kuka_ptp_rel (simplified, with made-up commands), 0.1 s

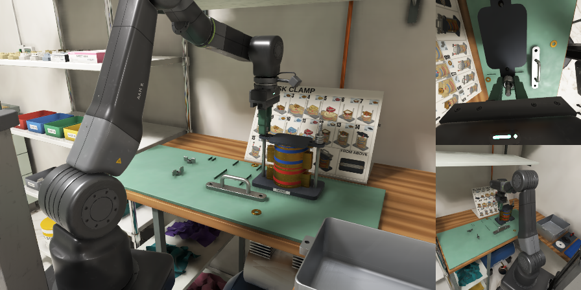R joints 27 35 70 0 75 82, 511 -303 180, 0 0 -100, -95 32 0, 23. Torso joints 482. Base. Camera -401 -358 448, 92 20 -33, 20 -98 -2

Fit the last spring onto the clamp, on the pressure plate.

PTP_REL {A1 0.03, A2 0.13, A3 -0.01, A4 0.00, A5 -0.12, A6 -0.03}
GRIP(0.3)
